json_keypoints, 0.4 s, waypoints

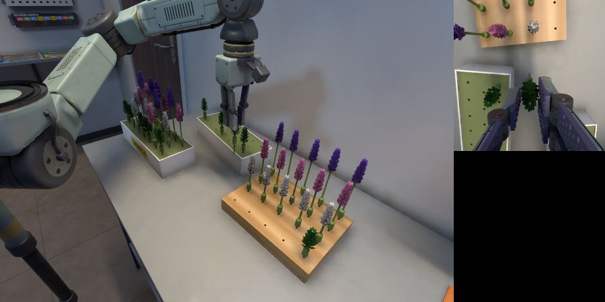R 626 -65 211, 0 -1 -100, -100 3 0, 20. Base. Camera 297 -447 461, 51 64 -56, 79 -61 2
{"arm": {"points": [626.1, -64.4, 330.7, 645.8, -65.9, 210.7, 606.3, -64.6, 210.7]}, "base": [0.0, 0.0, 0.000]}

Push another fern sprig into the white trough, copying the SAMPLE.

{"arm": {"points": [704.1, 54.2, 317.0, 721.2, 57.1, 197.0, 686.5, 50.5, 197.1]}}
